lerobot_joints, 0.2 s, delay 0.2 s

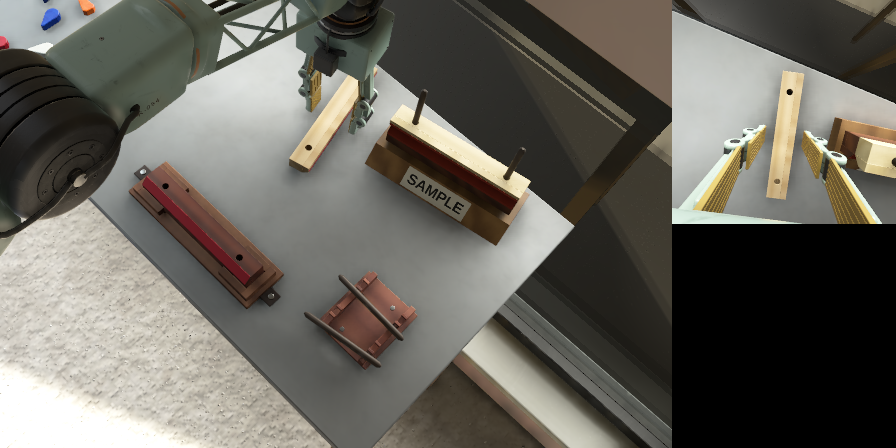R joints -2 75 35 0 70 -12, 1127 42 34, 0 0 -100, 24 -97 0, 72. Torso joints 291. Camera 582 -393 1077, 34 25 -91, 69 -72 6
{"j1.pos": -2.1, "j2.pos": 74.5, "j3.pos": 35.1, "j4.pos": 0.2, "j5.pos": 70.2, "j6.pos": -11.8, "grip.pos": 41, "t1.pos": 291.4}

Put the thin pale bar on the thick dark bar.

{"j1.pos": -2.1, "j2.pos": 74.5, "j3.pos": 35.6, "j4.pos": 0.2, "j5.pos": 69.6, "j6.pos": -11.8, "grip.pos": 41, "t1.pos": 291.5}
